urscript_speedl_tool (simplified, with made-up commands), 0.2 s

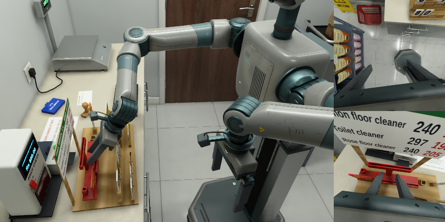R -280 813 700, -56 82 -8, -14 0 99, 46. L 171 653 456, 0 100 0, -27 0 96, 128. Base. Camera 937, 1 64 77, 100 -1 0

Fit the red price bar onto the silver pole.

right: speedl(in_tool([0.003, 0.003, 0.055, 0.01, 0.02, 0.01]), a=5)
right: rq_move(163)
left: speedl(in_tool([0.000, 0.000, 0.000, 0.00, 0.00, 0.00]), a=5)
left: rq_move(0)
set_base([0.000, 0.000, 0.00])
